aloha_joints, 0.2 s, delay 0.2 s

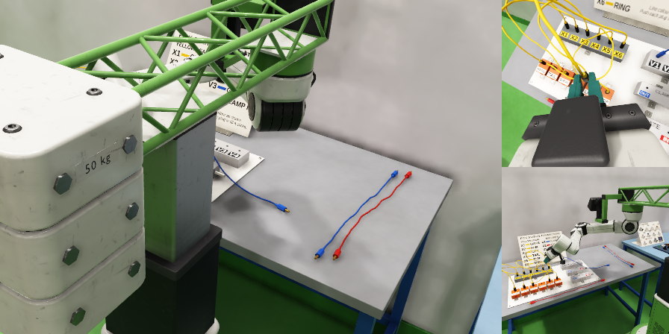R joints -42 83 -98 108 41 -106 114, 463 593 1066, 59 38 -72, 55 -84 1, 15. Torso joints 471. Base. Camera -712 -486 1813, 76 39 -53, 50 -86 8
[-0.732, 1.449, -1.705, 1.889, 0.722, -1.843, 1.988, 0.15, 0.471, 0.000, 0.000, 0.000]

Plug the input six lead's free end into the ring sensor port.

[-1.023, 1.454, -1.826, 1.505, 0.867, -1.852, 2.270, 0.00, 0.470, 0.000, 0.000, 0.000]
